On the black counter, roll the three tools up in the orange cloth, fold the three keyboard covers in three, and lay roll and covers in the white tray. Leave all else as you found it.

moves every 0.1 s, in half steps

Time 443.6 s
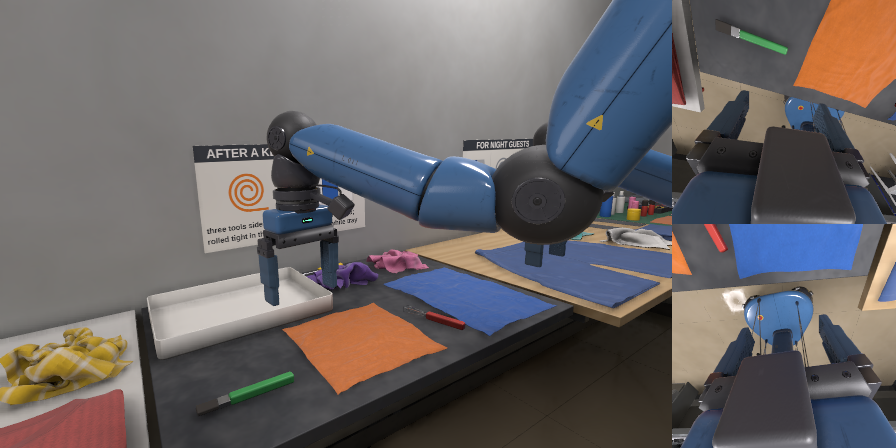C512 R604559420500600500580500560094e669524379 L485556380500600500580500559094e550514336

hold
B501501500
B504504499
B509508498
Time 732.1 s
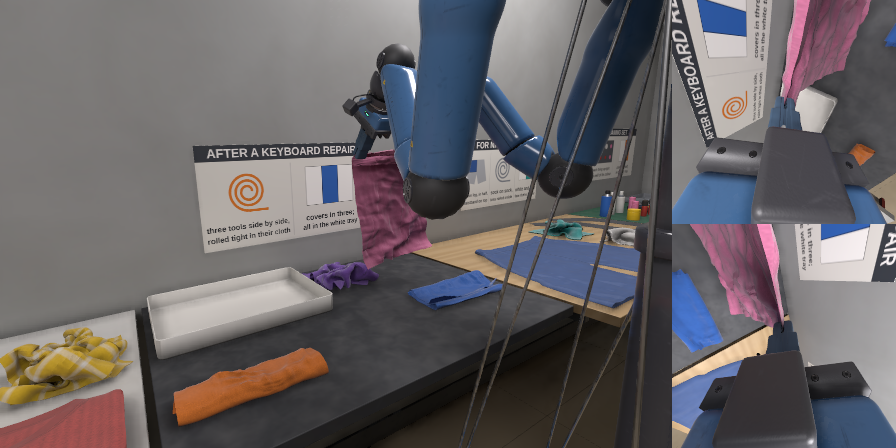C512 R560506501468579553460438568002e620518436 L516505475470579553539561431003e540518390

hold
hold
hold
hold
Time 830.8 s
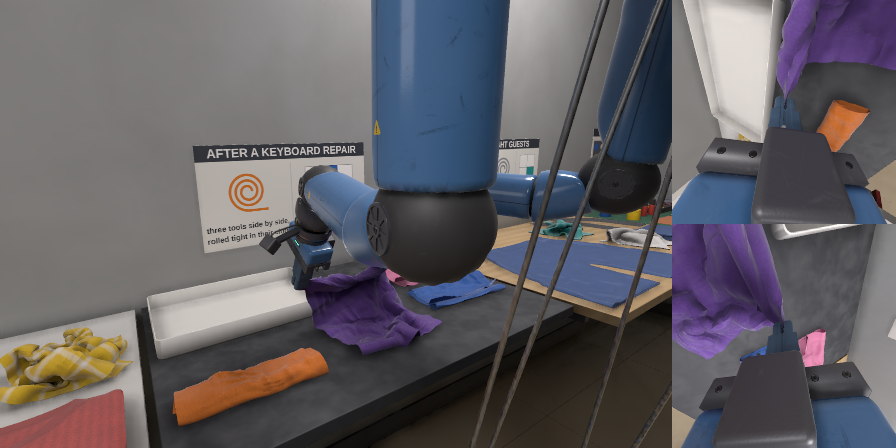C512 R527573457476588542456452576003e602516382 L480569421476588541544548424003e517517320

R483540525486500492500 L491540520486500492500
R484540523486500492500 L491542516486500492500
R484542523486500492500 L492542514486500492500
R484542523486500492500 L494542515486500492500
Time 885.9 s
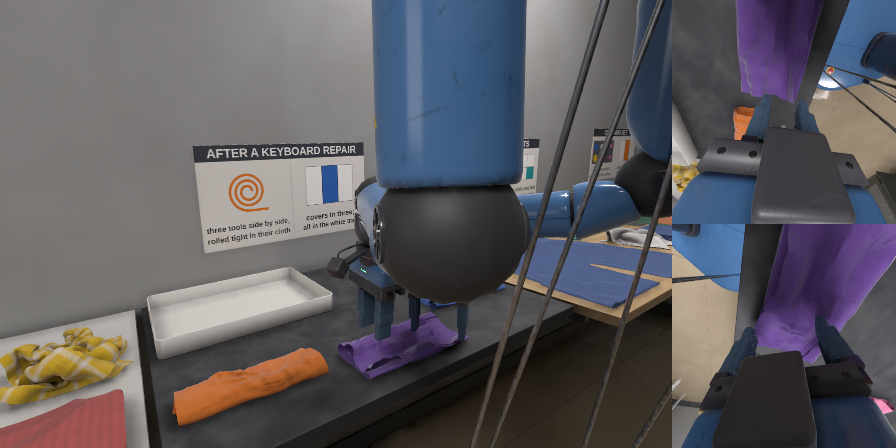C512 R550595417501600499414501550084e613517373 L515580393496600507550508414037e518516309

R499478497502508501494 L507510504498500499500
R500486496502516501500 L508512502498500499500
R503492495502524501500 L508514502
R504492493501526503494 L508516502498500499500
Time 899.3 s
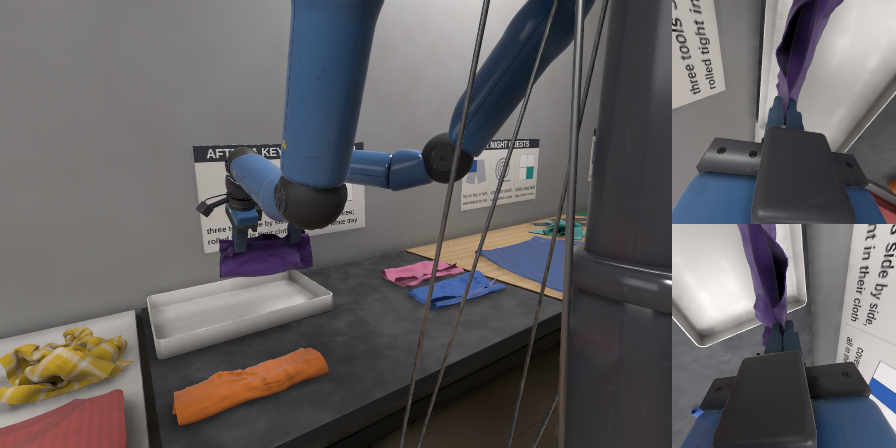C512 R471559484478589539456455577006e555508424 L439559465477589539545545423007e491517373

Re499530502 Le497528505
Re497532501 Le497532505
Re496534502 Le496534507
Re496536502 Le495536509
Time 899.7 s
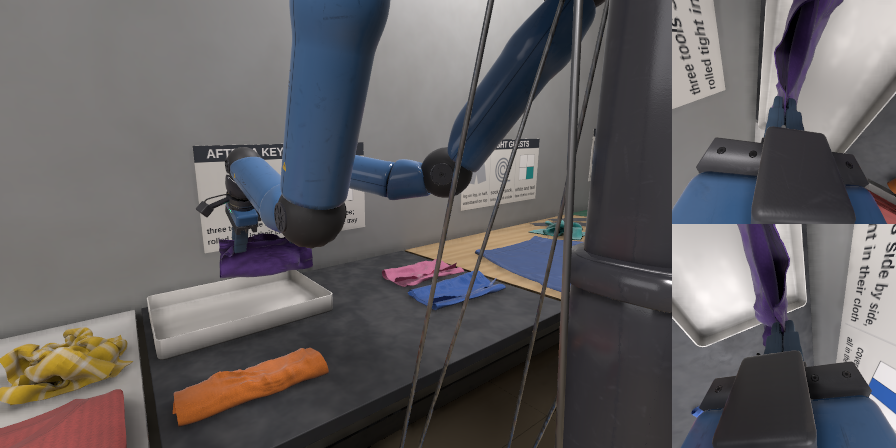C512 R471559484478589539456455577006e554515424 L439559465477589539545545423007e490524374

Re496536502 Le495536509
Re494536503 Le494536510
Re494536503 L500498500e494536510
R500498500e493534505 Le493536512
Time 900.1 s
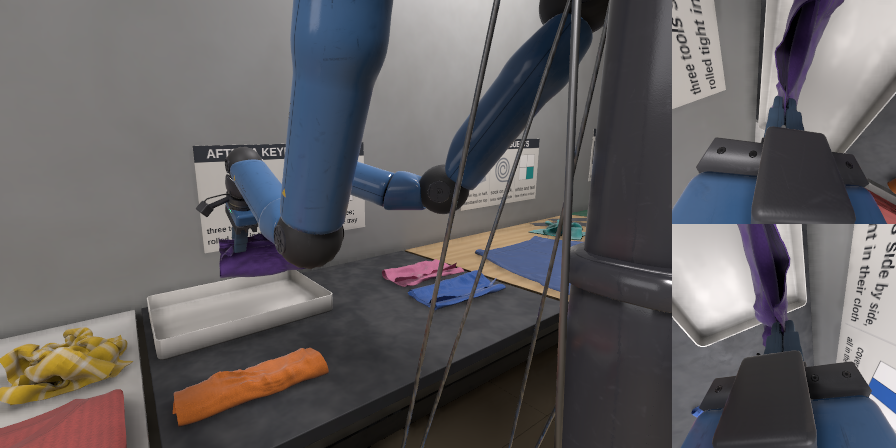C512 R471559484478589539456455577006e553523425 L439559465477589539545545423007e489532376

Re491534504 Le493534512
Re491534504 Le493534512
Re491534504 Le492534514
Re490532506 Le492534514
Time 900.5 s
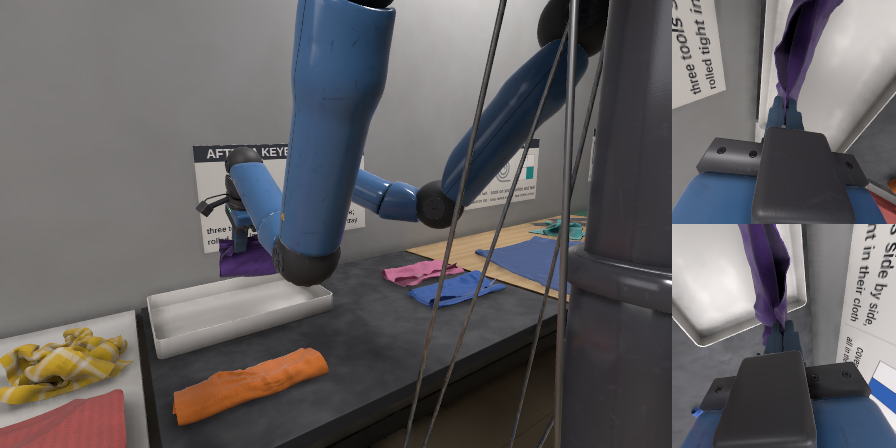C512 R471559484478589539455455577006e551531426 L439559465477589539545545423007e488540379

Re490532506 Le492532514
Re490530506 Le491532516
Re490530506 Le491532516
Re490530506 L500500500e491530516
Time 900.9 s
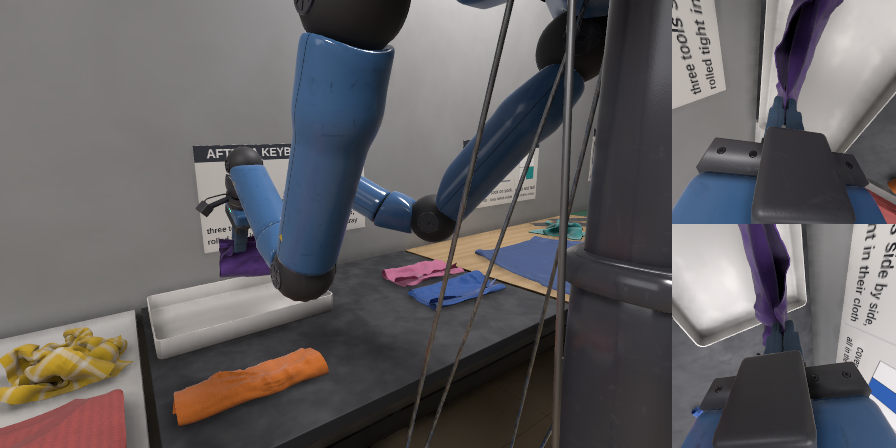C512 R471559484478589539456455577006e549538427 L439559465477589539545546423007e486547382

R500500500e487528506 Le491530516
Re490526506 Le491528516
Re491522504 Le492522514
Re493516505 Le494516510
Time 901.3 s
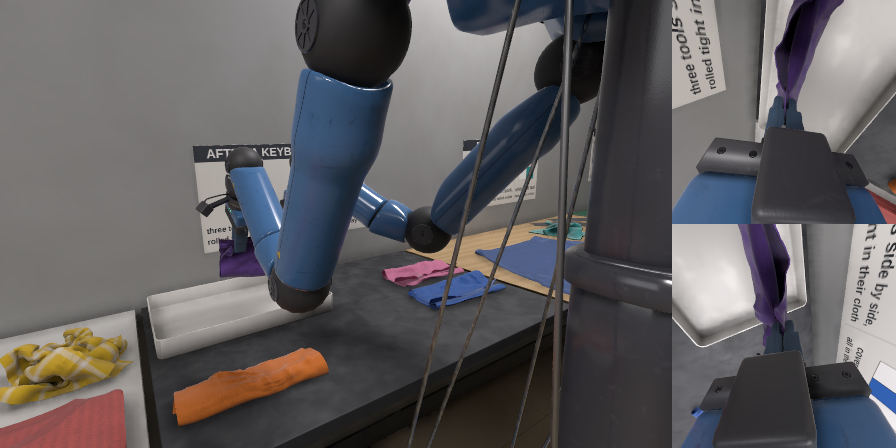C512 R471559484478589539456455577006e547543428 L439559465477589539545545423007e484553385

Re494512503 Le496514507
hold
Re497508501 L500502500e498508503
R500502500
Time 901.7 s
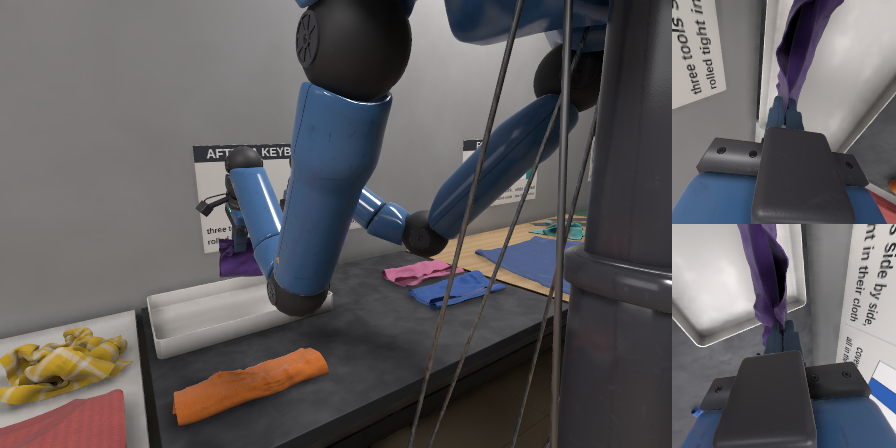C512 R471559484478589539456455577006e546545429 L438559465477589539545545423007e483555387

hold
hold
hold
hold
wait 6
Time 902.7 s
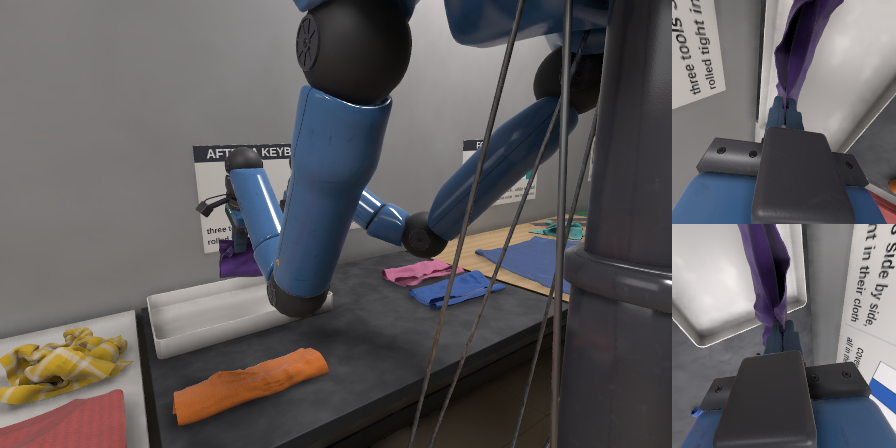C512 R470560484478589539456455577006e545546429 L438559465477589539545545423007e483556387

R497502501 L497502501
R493504505 L493504505
R482508511 L482508511
R475512515 L473514514
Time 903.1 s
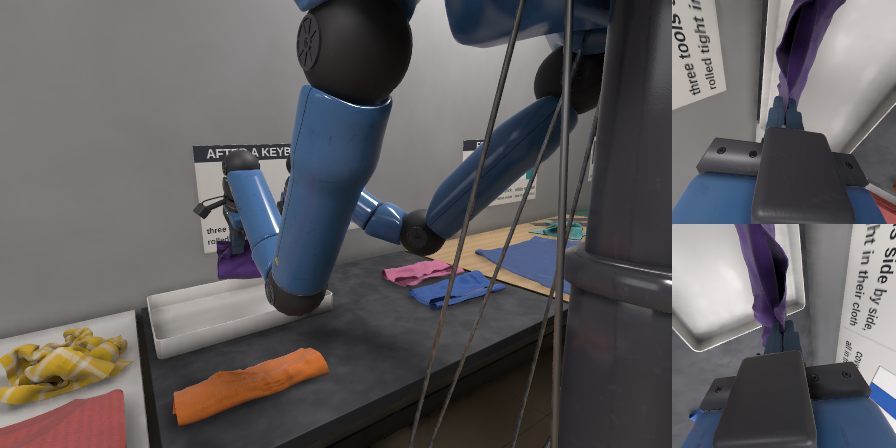C512 R468561485478589539456455577006e544545430 L436561467477589539545545423007e482555387

R468518519 L467518518
R464520518 L465520521
R463520520 L465520521
R465520521501498503500 L465520521
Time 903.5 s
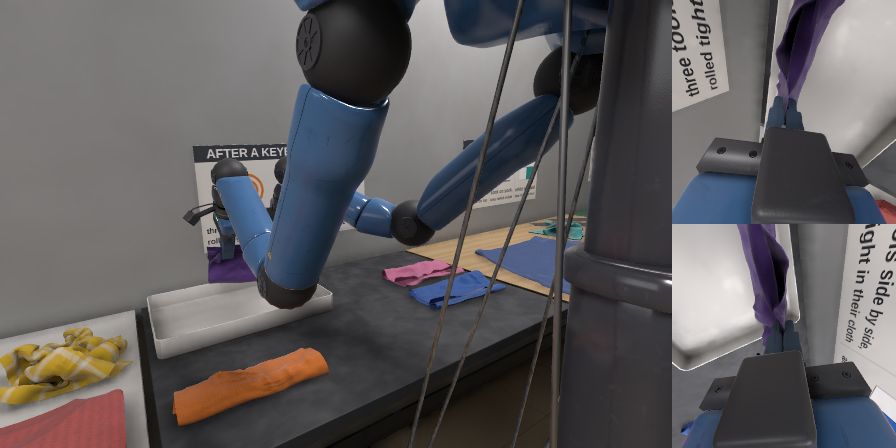C512 R460566490478589539455455577006e540540432 L428566471477589539545545423007e479553389

R468522519 L467524520
R474526517 L473526519
R480532514 L480532514
R487538511498500499500 L487538511498500499500
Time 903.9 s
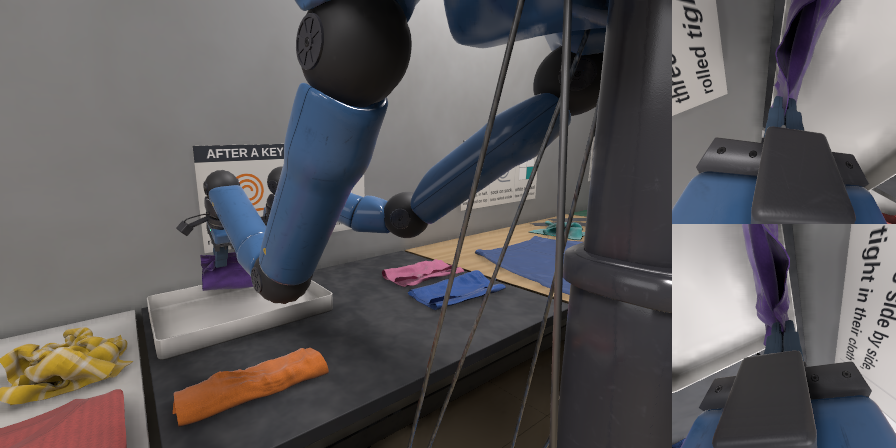C512 R454573494478589539455455577006e537536434 L422573475478589539545545423007e476551391

R495542504497500498500 L495542504497500498500
R502542497494500499500 L502542497495500497500
R509542489489500496500 L508542486490500494500
R513540482486500492500 L512540479488500493500
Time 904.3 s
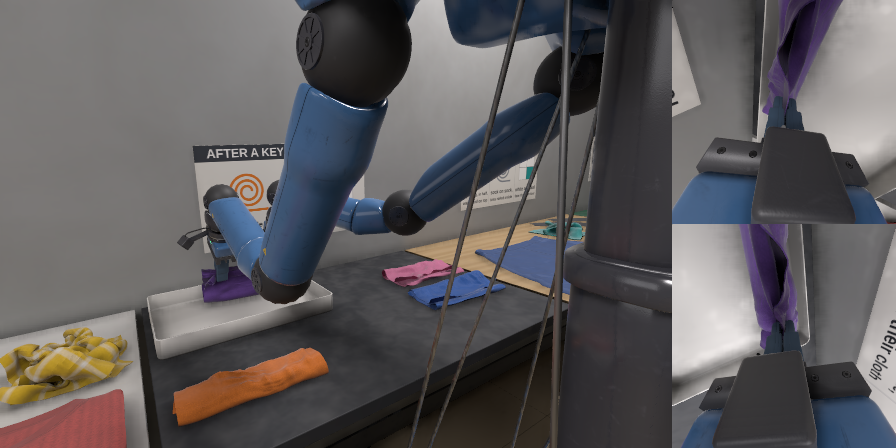C512 R455582492481592533454462580006e537535435 L423582474481592533546538420007e476551391

R513538478484500491500 L513540478486500492500
R515538474484500491500 L514538476483500490500
R514534476483500490500 L514532476481500489500
R514530476481500489500 L515528474481500489500
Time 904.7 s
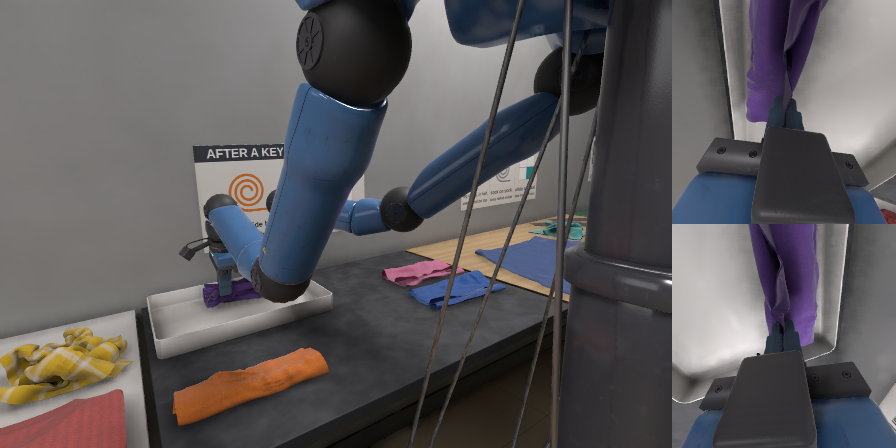C512 R458590487488597521452476584006e536533436 L426590468488597521549524416007e476551391

R513524478481500489500 L514524476481500489500
R513522478481500489500 L512522479481500489500
R511518481483500490500 L510518483483500490500
R509514484484500491500 L508514486484500491500
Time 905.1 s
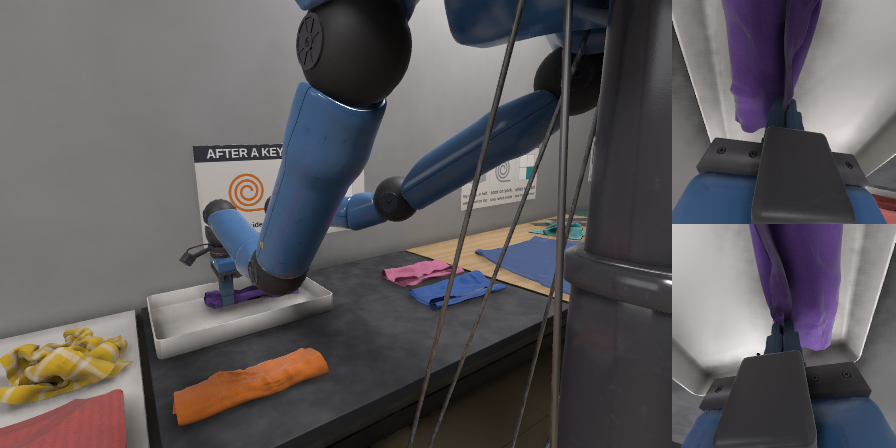C512 R460595483495599509450490586006e533528439 L428595464495600509550510414007e475549394

R506508490490500494500 L506508490490500494500
R504504493493500496500 L506506494495500497500
hold
L501500498498500499500
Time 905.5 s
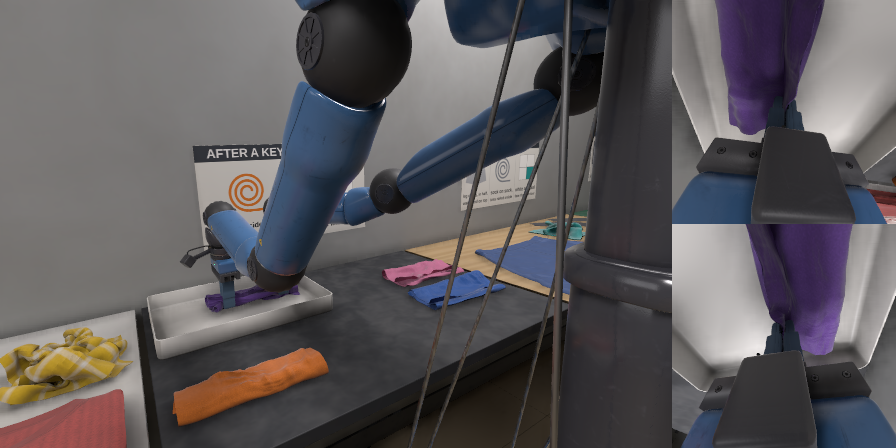C512 R461596481498600503450497587006e531524441 L429596463498600503550504414007e474548395

hold
hold
hold
L500498500
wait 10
R503502499500500500508 L501500498500500500507
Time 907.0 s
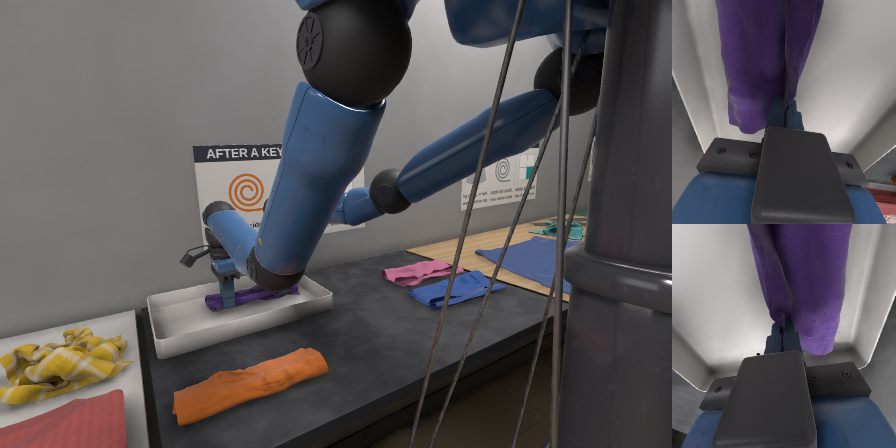C512 R461596481498600503450496587006e531524441 L429596463499600503550503414007e474547395

R504502498500500500517 L502500497500500500517
R504502493 L504500493
R505502491500500500518 L505500491500500500526
R505500491 L505502491
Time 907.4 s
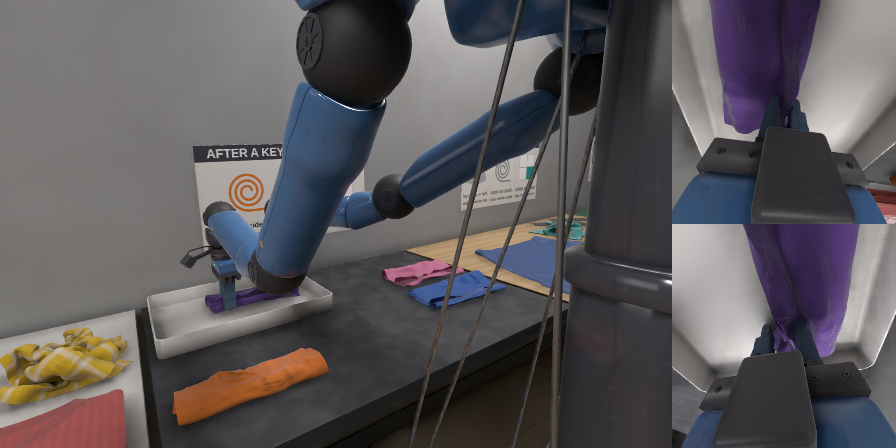C512 R462596480498600503450496587032e532527440 L430596461499600503550503414023e475548394

R505498491500500500509 L505500491500500500525
R505500491 L505500491
R505500491500500500505 L505500491500500500505
R505500491 L505500491
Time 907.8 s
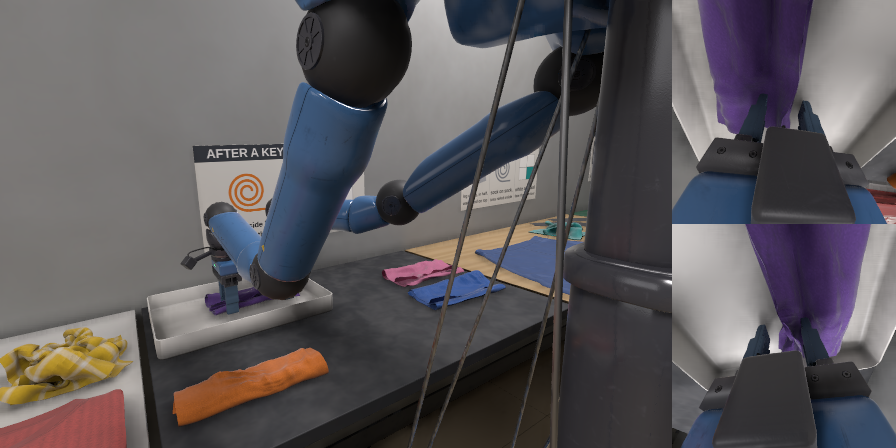C512 R463596478498600503450496587046e534530438 L431596460498600503550504414046e476550392

R505502491 L505500491
R506500490 L506500490
R507496488502500501500 L507496488502500501500
R508494486 L508494486
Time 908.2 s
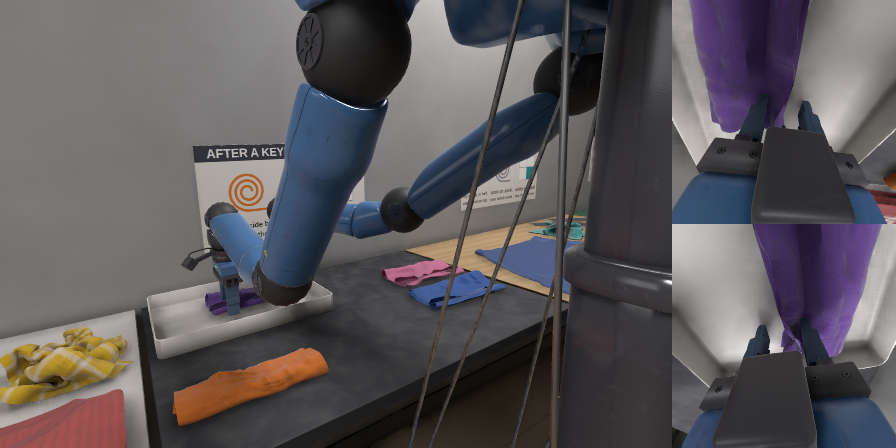C512 R465596476498600504450496587046e536533436 L432596457498600504550504414046e477552390

R509492484503500502500 L509492484503500502500
R509490484503500502500 L509488484505500503500
R509486484503500502500 L509486484505500503500
R508476486507500504500 L508476486507500504500
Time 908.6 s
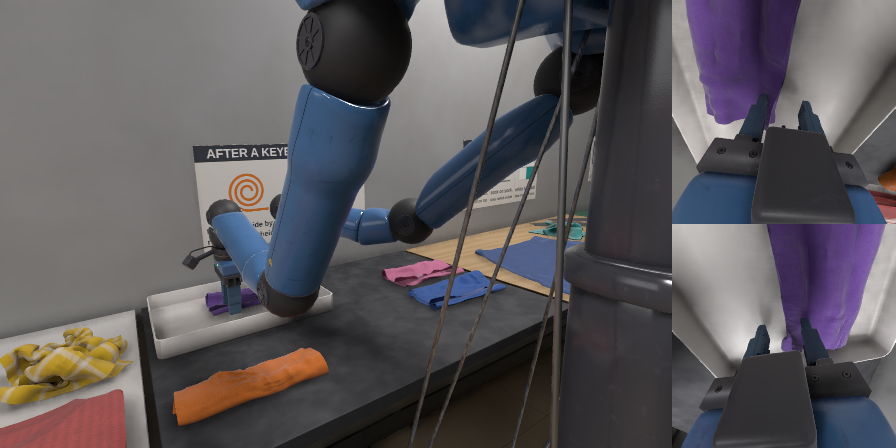C512 R466593473496600507450492586046e539539433 L434593454496600508550509414046e480555386

R509466484510500506500 L508466486509500505500
R509458484512500507500 L508460486510500506500
R508458486512500507500 L508460486512500507500
R506466490509500505500 L506466490509500508500
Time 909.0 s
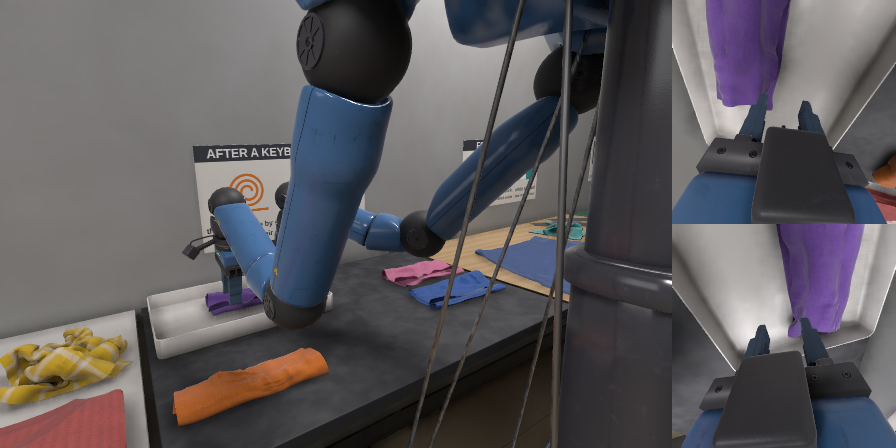C512 R468585469490598516451482585046e544545428 L436585451491598516549519415046e482558381

R504478493505500503500 L505476491505500503500
R501488498503500502500 L504488498502500501500
hold
hold
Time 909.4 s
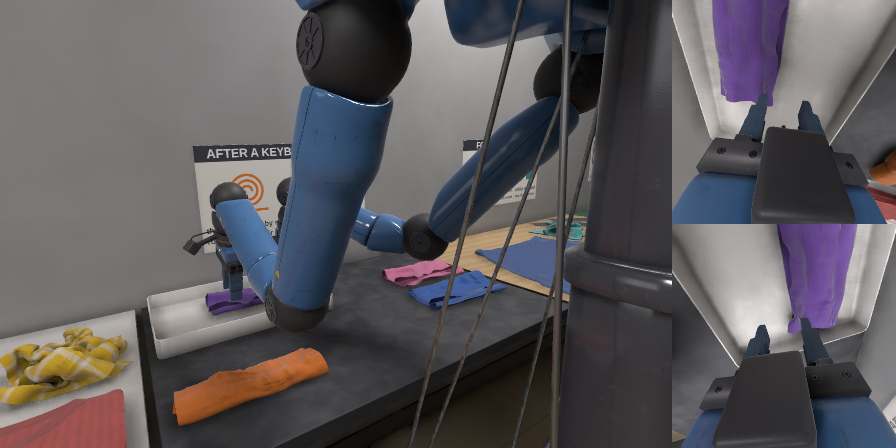C512 R469582469489598518451479585046e545546426 L437582450489598518549520415046e483559380

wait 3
L501498498
hold
hold
R500500504500500500497 L496500502500500500497
R497502510500500500497 L492502507500500500497
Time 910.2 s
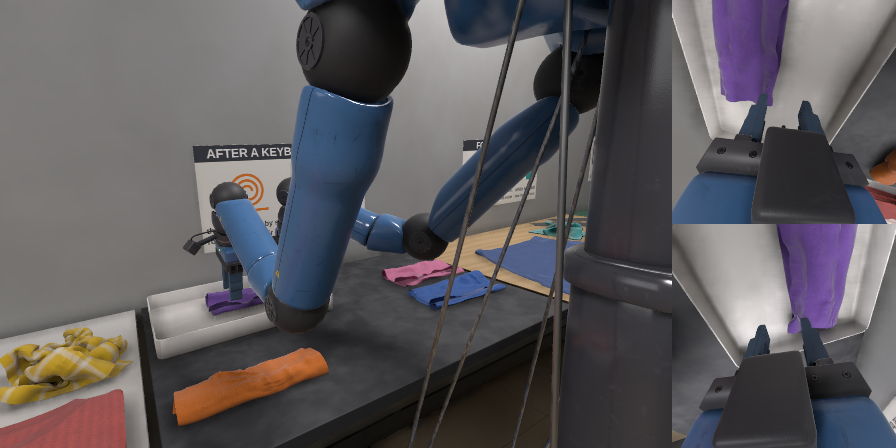C512 R468582469489598518451479585046e545546427 L437582450490598517549520415046e483559380

R495504516498500499500 L486504513498500499500
R494506522 L484506516
R492508525498500499497 L480506518498500499497
R492508525497500498500 L480508518497500498500
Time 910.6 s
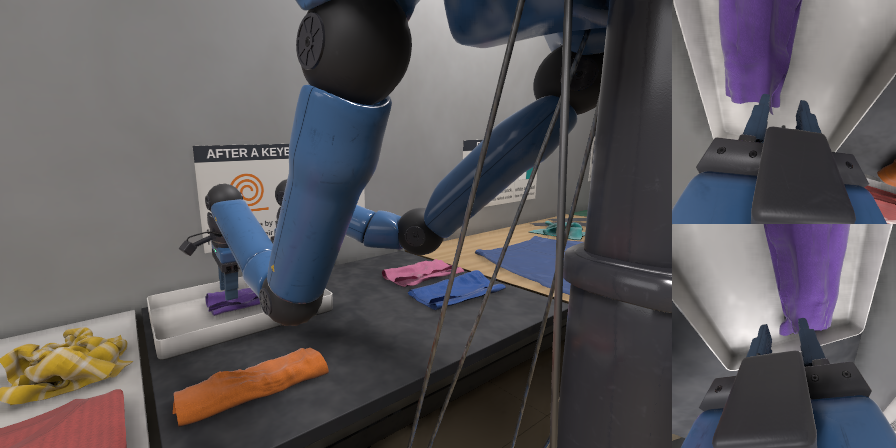C512 R467584474490598516451481585040e543543429 L433584454490598516549519415040e480556383

R494506526497500498497 L480506518497500498497
R495506525 L481506517
R493506524498500499497 L481508517498500499497
R490508524497500498500 L482508519497500498500
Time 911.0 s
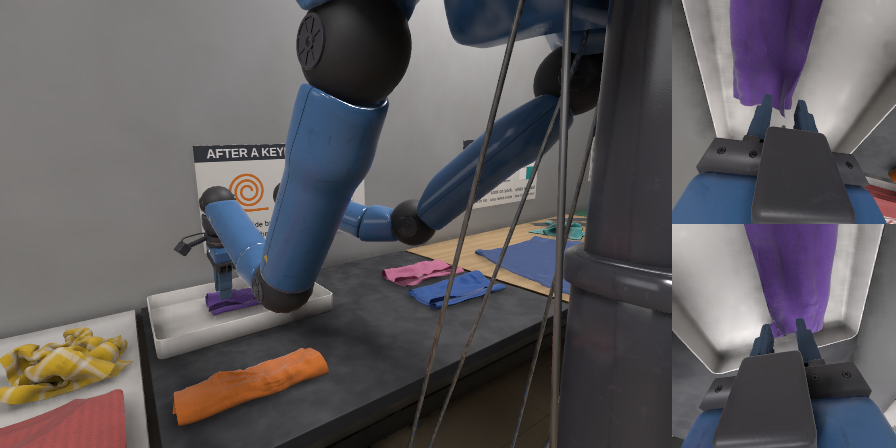C512 R466586480492599514451483585034e540539433 L428586458492599514550516415034e477553388

R490512524495500497497 L483512520495500497497
R489516523495500497500 L485516521495500497500
R487518522493500496497 L488516521495500497497
R488516521493500496500 L489516519495500497500
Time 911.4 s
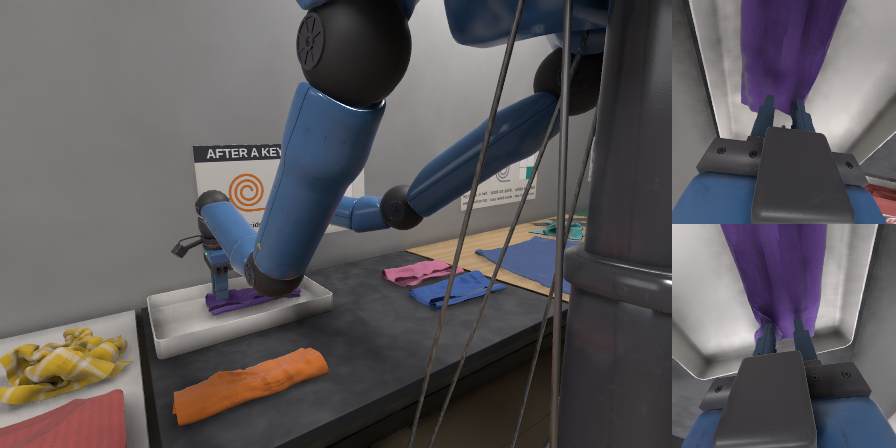C512 R463589485495599510450489586028e535531439 L425589463494599509550511414028e473548393

R492516514495500497497 L492518514495500497497
R496518507 L496518507497500498500
R499520502498500499497 L499518502498500499497
R500520500498500499500 L500520500498500499500
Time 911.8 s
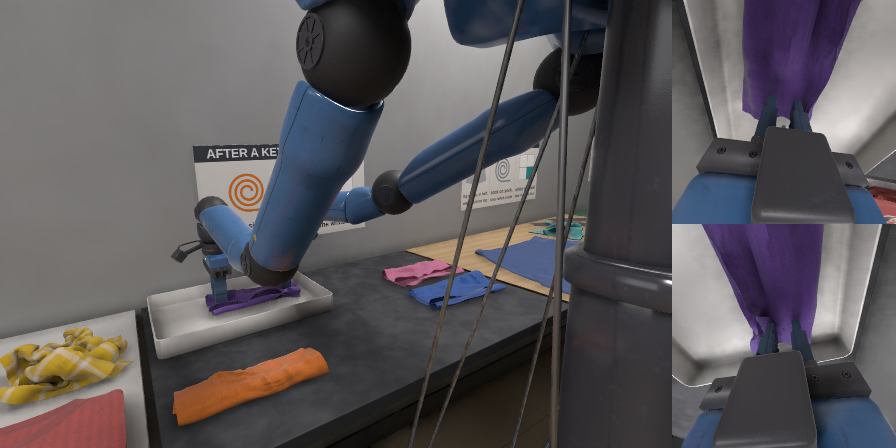C512 R462594487496600507450493586022e532524442 L424593465496600506550507414022e471546396

R500518500498500499497 L500520500498500499497
R500518500498500499500 L500518500498500499500
R501516498498500499497 L500514500498500499497
R501510498498500499500 L500510500
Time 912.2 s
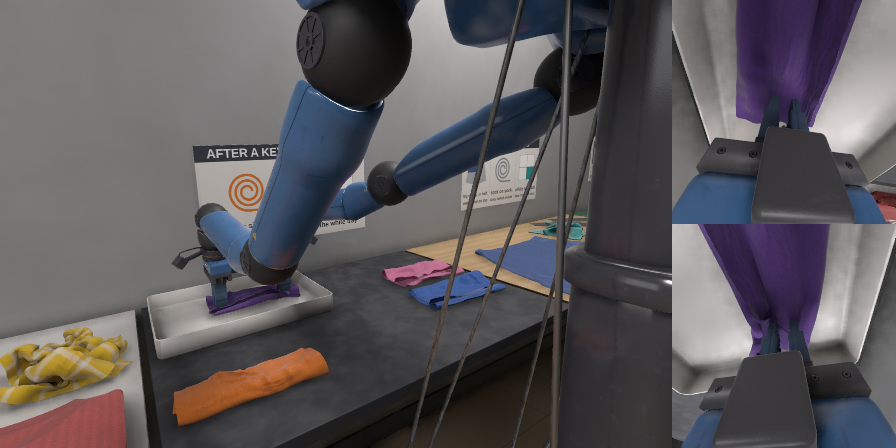C512 R462597487497600505450494587017e530519444 L423597465497600505550506414016e471545397

R503510499498500499497 L500506500500500500497
hold
R502508501500500500497 L500506500500500500497
hold
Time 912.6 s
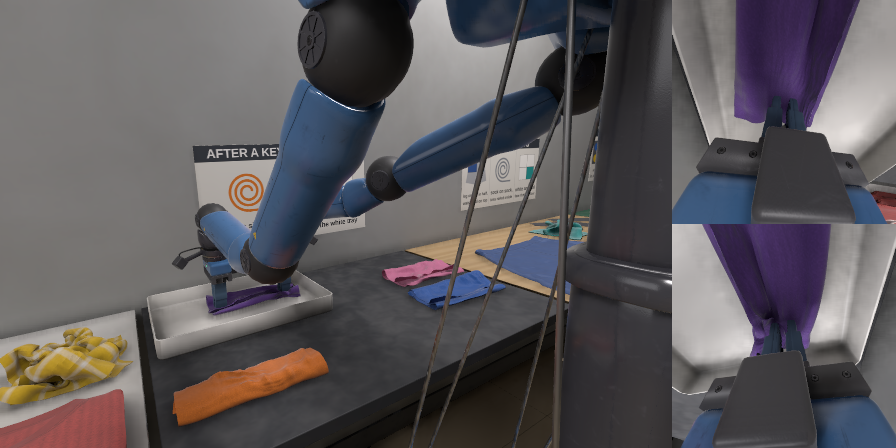C512 R462597487497600505450495587011e529518444 L424597464497600505550506414011e471545397

R502508501500500500497 L500506500498500499497
hold
R502508501500500500497 L499506502500500500497
hold
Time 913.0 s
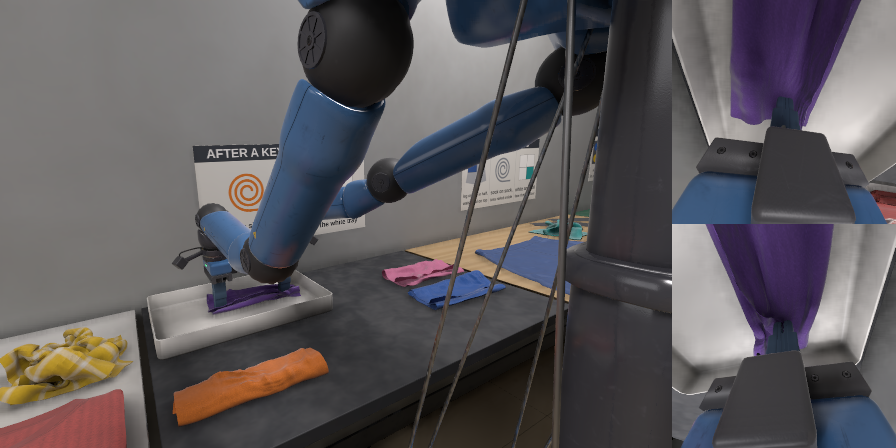C512 R462597487497600505450494587002e529519444 L424598464497600504550505414000e471545397

hold
hold
R503508499498500499509 L501504498500500500511
R504508498498500499516 L502504497498500499518
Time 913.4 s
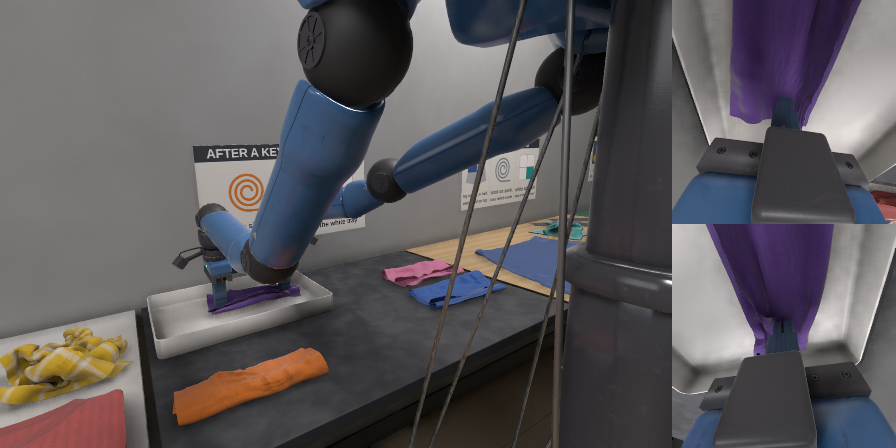C512 R462597487497600504450495587002e529518444 L424598464497600504550505414000e471545397

R505508496498500499500 L503504495
R505508491497500498523 L504504493498500496522
R508508491 L505504491
R508506491498500496516 L505504491497500498509
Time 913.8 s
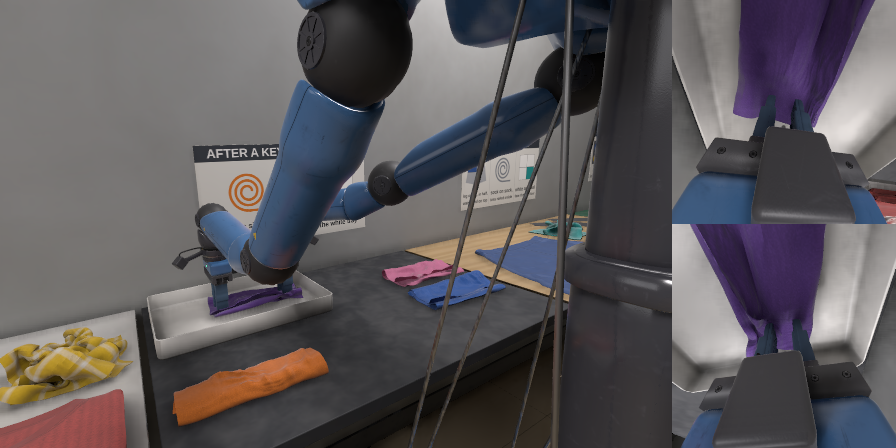C512 R463597486498600503450497587031e530520444 L424597463498600503550503414032e471545397

R508506491498500496500 L505504491497500498500
R506506490497500498508 L505504491497500498508
R506506490 L505504491
R506506490498500499509 L505502491498500499508
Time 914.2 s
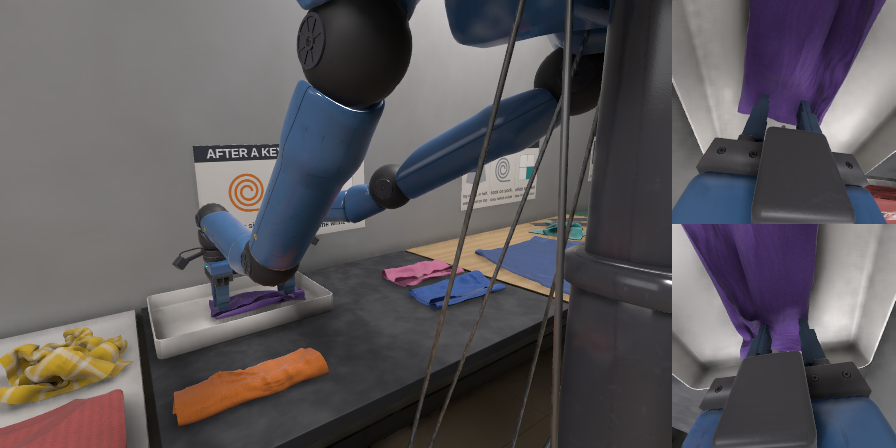C512 R463597484499600501450499587048e531522443 L425597462499600501550501414048e471545396

R506506490 L506502490
R506506490500500500508 L506504490500500500509
R506506490 L505502491
R508506491500500500508 L505502491498500499508
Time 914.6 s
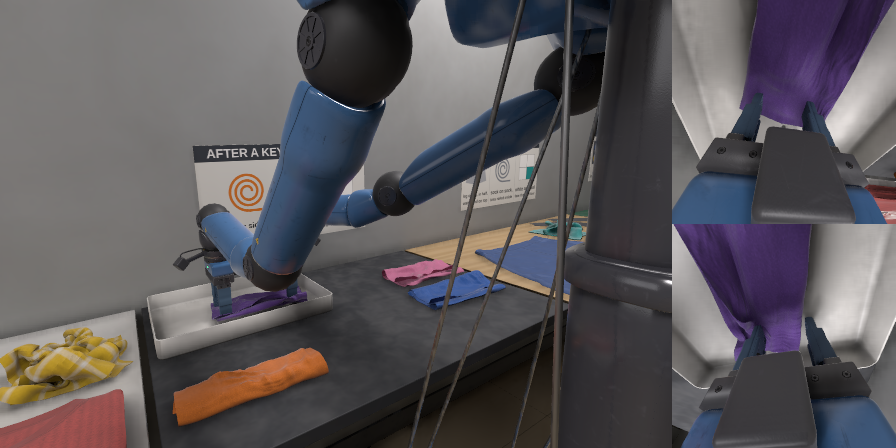C512 R465597482499600501450499587064e532525442 L426597460499600500550501414064e472547395

R506506490 L505504491
R506506490498500499508 L505504491500500500508
R506506490 L505502491
R505506491500500500509 L505504491498500499509
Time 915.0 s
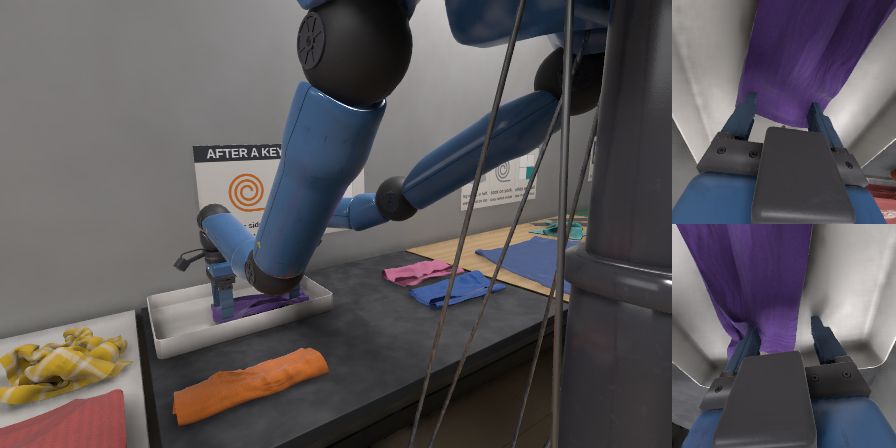C512 R466597480500600500450500587080e534528440 L428597458499600500550500413080e473548393

R506504490 L505504491
R508504491501498498504 L505502491500500500504
R507506492 L503502490
R505506491500500500500 L503502490
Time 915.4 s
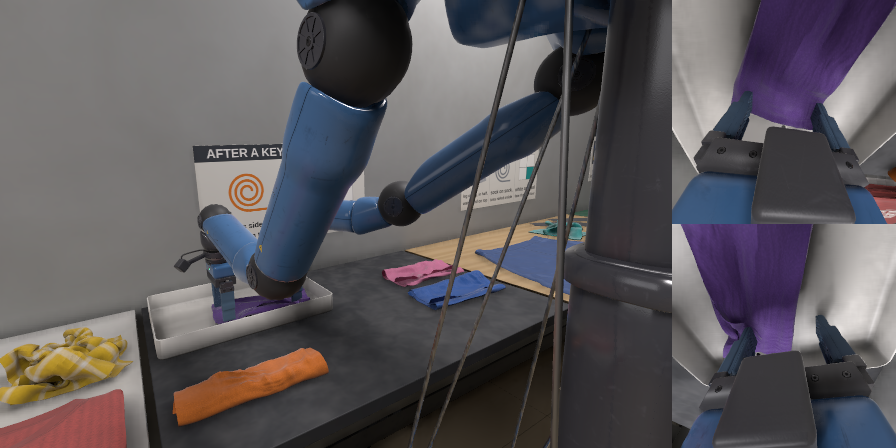C512 R466597479500600500450500586086e535530439 L428597456499600500550500413086e474550392

R505504491 L504502493498500499500
R506504494 L503502495
hold
hold
hold
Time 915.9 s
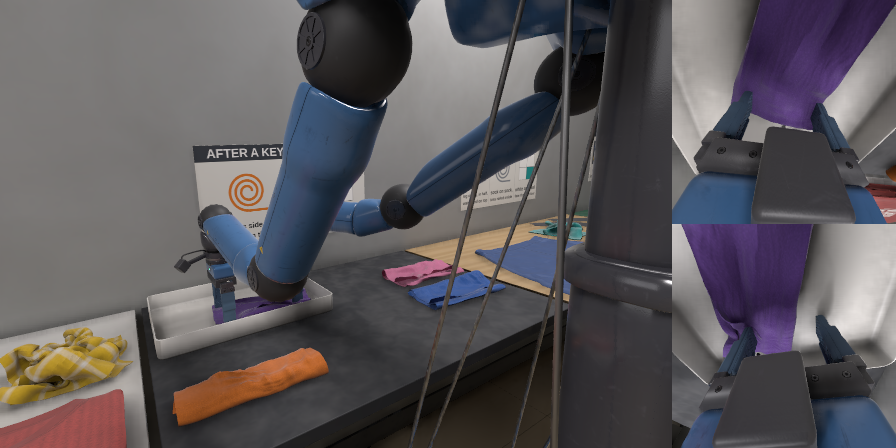C512 R467597478500600499450500587086e536532438 L429597455500600500550500413086e475550391

L502502497
L505502491
L508502486
R501504498 L508502482
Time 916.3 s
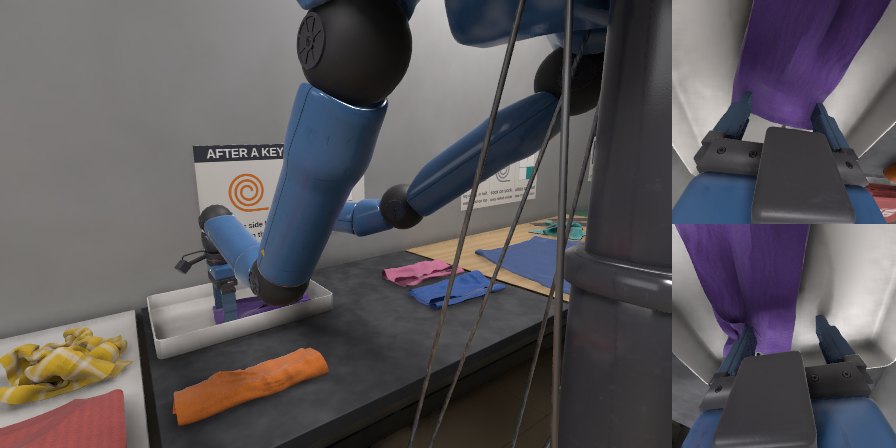C512 R467597478500600499450501587086e536532438 L430597453500600500550500413086e476551390

L509502480
L511502481
L510500483500500500500
R501500498 L509496484502500501500
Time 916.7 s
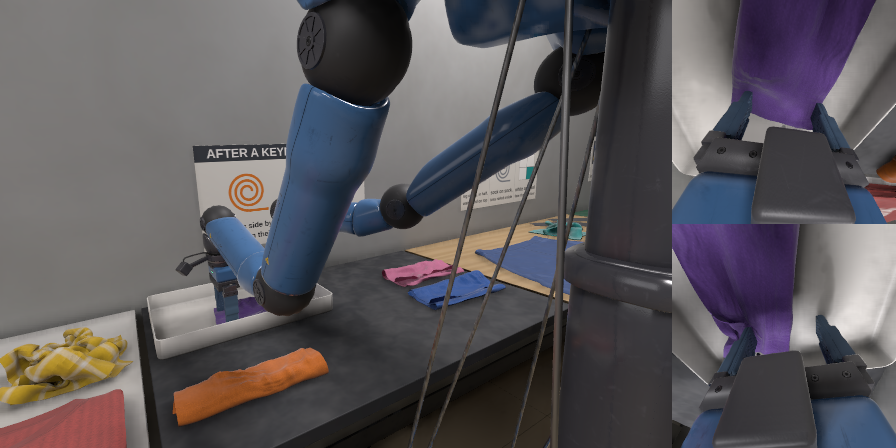C512 R467597478500600499450501587086e536532438 L432597449499600500550500413086e478554386

R501490498502500501500 L506488490505500503500
R504478498503500502500 L503478495508500502500
R505470496503500502500 L501470498508500502500
R504466493503500502500 L500466500509500505500
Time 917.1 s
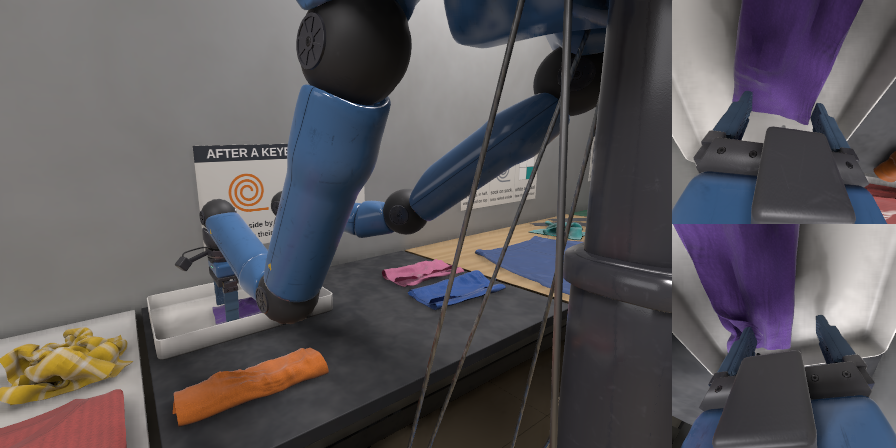C512 R468592477499600501450498587086e537535437 L433592448497600506550506413086e479556383

R505464491503500502500 L499462502510500506500
R506462490503500502500 L498462503510500506500
R506468490503500502500 L498468503509500505500
R504478493 L499478502505500503500
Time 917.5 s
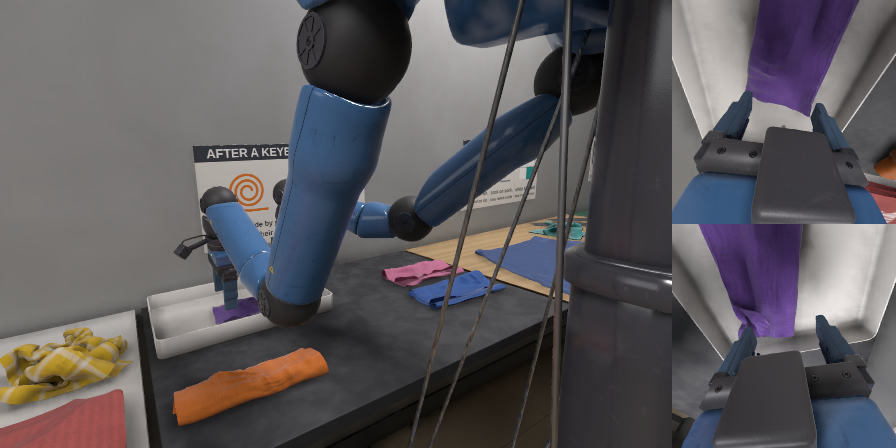C512 R469585475497600504450495586086e539538435 L433585449493599513549515414086e480557382

R502488497 L499488502503500502500
hold
hold
R500502500500498500460
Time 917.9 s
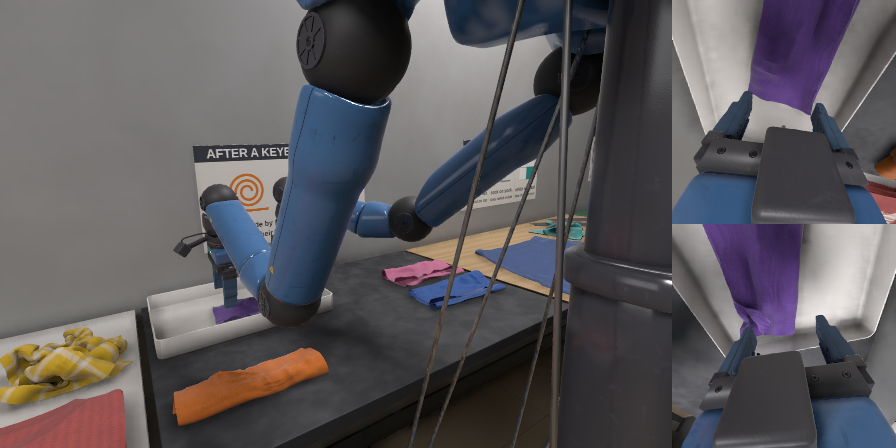C512 R469584475497600504450495586086e540538434 L432584449492599514549516414086e480557382

R499502497500496500460
R499504497498492499460
R499506497498490496460
R499506497498490496460
